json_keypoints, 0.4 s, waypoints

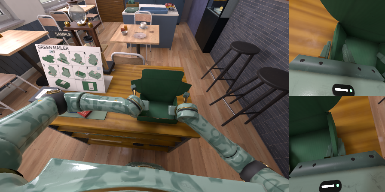R 460 -152 821, 56 -2 -83, 0 -100 2, 9. L 459 60 853, 58 -5 -81, -1 -100 6, 37. Base. Head 6 53. Camera 147 7 1347, 60 6 -80, 10 -100 0
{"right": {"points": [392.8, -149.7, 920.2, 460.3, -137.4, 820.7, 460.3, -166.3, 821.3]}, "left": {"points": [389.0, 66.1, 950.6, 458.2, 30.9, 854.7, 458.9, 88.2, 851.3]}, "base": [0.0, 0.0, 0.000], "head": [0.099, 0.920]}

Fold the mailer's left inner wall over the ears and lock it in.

{"right": {"points": [391.5, -148.2, 918.0, 461.3, -142.0, 819.9, 461.3, -163.8, 820.9]}, "left": {"points": [389.2, 65.1, 933.7, 459.0, 36.5, 835.9, 459.5, 93.9, 836.5]}, "base": [0.0, -0.1, 0.000]}
